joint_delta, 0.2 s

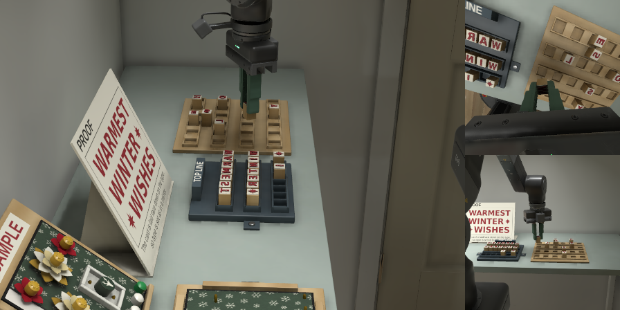R joints 14 45 91 0 44 -39, 515 -179 87, 0 0 -100, 43 -90 0, 17. Torso joints 485. Base. Camera 501 1077 597, 3 -90 -44, -100 -4 1

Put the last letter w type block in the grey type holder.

R454475555500470321493 B500500500
